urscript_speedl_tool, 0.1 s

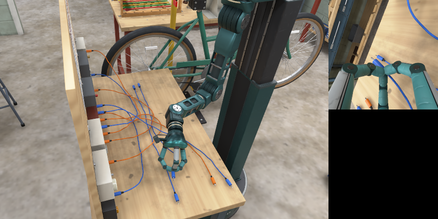R 73 865 621, -5 67 -74, -10 73 67, 1, tips 0 -6 134, 9 5 137, -9 5 137. Base. Camera 938, 3 66 75, 100 -5 0

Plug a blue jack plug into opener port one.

speedl(in_tool([0.090, 0.018, -0.068, 0.27, 0.52, 0.38]), a=5)
rq_move(255)
set_thumb([0.000, 0.000, 0.000])
set_index([-0.011, 0.000, -0.004])
set_middle([0.000, 0.000, 0.000])
set_base([0.000, 0.000, 0.00])
